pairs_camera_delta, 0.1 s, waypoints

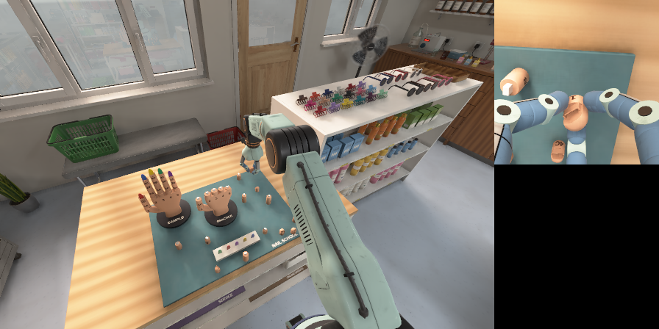R 23 25 938, -1 73 68, 100 1 0, 16, tips 0 -16 146, 14 7 145, -14 8 146. Base. Camera 712, 0 -73 -68

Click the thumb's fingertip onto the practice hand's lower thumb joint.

position x=-33 y=-21 z=-51 rotation rx=+0.1 ry=-14.5 rz=-14.0 grip=-15 thumb thumb_x=+0 thumb_y=+12 thumb_z=-6 index index_x=-13 index_y=-7 index_z=-8 middle middle_x=+14 middle_y=-9 middle_z=-8 | base forward=+0 left=+0 turn_left=+0.0
